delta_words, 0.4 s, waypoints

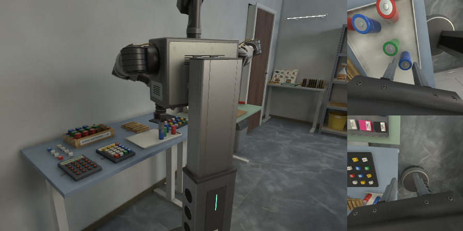R 283 326 1456, -1 100 0, 91 0 -41, 42. L -75 477 1240, 0 100 0, 33 0 -94, 39. Base. Camera 545, 0 30 96, 100 -1 0

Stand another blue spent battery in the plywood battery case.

L up 7 close 18 B500500500
